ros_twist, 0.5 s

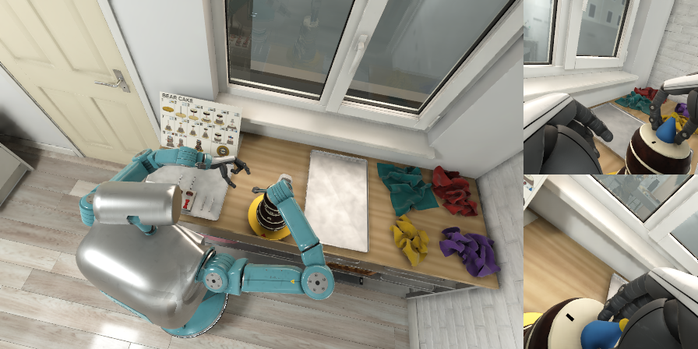R 458 -298 291, -2 -1 -100, 100 1 -2, 27, tips 15 24 125, 24 67 125, 6 65 125. L 431 -134 315, -21 -79 -57, -95 29 -5, 44, tips 15 -7 124, 15 -87 126, 6 -44 74. Base. Camera -27 -366 1263, 47 15 -87, 42 -91 7

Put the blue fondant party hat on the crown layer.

right_twist: {linear: {x: 0.000, y: 0.000, z: 0.000}, angular: {x: 0.00, y: 0.00, z: 0.00}}
right_gripper: {position: 0.035}
right_thumb: {thumb_x: -0.002, thumb_y: -0.014, thumb_z: 0.002}
right_index: {index_x: 0.000, index_y: 0.009, index_z: 0.000}
right_middle: {middle_x: 0.000, middle_y: 0.009, middle_z: 0.000}
left_twist: {linear: {x: 0.000, y: 0.000, z: 0.000}, angular: {x: 0.00, y: 0.00, z: 0.00}}
left_gripper: {position: 0.044}
left_thumb: {thumb_x: 0.000, thumb_y: 0.000, thumb_z: 0.000}
left_index: {index_x: 0.000, index_y: 0.000, index_z: 0.000}
left_middle: {middle_x: 0.000, middle_y: 0.000, middle_z: 0.000}
cmd_vel: {linear: {x: 0.000, y: 0.000}, angular: {z: 0.000}}
